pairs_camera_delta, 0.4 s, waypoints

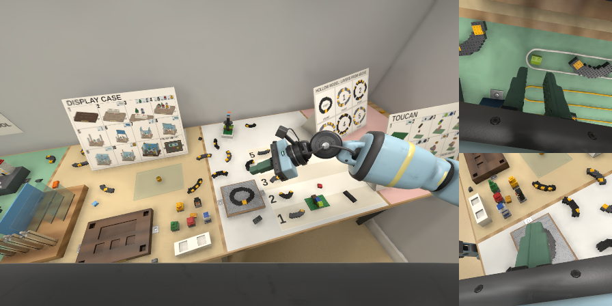R 78 55 513, -79 38 48, 6 -74 67, 0. L -773 202 525, 0 67 74, 17 73 -67, 22. Base. Head 0 48. Camera 587, 0 -67 -74

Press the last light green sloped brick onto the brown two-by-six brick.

R: position x=+0 y=+0 z=+0 | L: position x=+0 y=+31 z=+34 rotation rx=+0.0 ry=+0.0 rz=+0.1 | base forward=+0 left=+0 turn_left=+0.0
